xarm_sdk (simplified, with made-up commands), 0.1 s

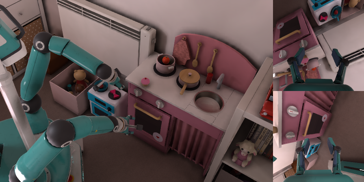R 540 35 455, 49 46 -74, -21 -77 -61, 57. L 502 258 557, 32 52 -79, -43 82 37, 83. Camera 373 -817 1625, 15 67 -73, 98 -18 3
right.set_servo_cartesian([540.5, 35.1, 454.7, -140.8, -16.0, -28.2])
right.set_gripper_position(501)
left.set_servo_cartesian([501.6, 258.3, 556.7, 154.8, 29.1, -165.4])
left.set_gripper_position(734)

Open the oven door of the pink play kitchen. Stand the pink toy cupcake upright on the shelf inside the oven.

right.set_servo_cartesian([558.1, 55.6, 433.1, -131.7, -13.5, -33.5])
right.set_gripper_position(474)
left.set_servo_cartesian([524.4, 246.1, 558.5, 155.8, 37.2, -161.9])
